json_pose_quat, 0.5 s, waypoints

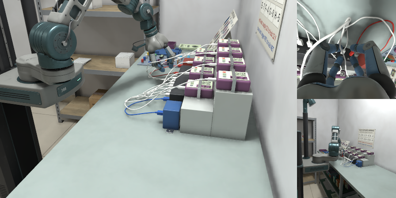R 492 339 889, 36 15 -92, 32 91 28, 36, tips 0 -28 157, 28 0 157, 0 27 158, -28 0 158. Base. Camera 743 -795 1276, -26 86 -44, 96 28 -1
{"arm": {"position": [0.492, 0.339, 0.889], "rotation": [0.168, 0.185, 0.962, 0.111], "gripper": 0.036, "thumb": [0.000, -0.028, 0.157], "index": [0.028, 0.000, 0.157], "middle": [0.000, 0.027, 0.158], "ring": [-0.028, 0.000, 0.158]}, "base": [0.000, 0.000, 0.000]}

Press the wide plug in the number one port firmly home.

{"arm": {"position": [0.490, 0.337, 0.979], "rotation": [0.147, 0.174, 0.968, 0.103], "gripper": 0.037, "middle": [0.000, 0.028, 0.158]}}
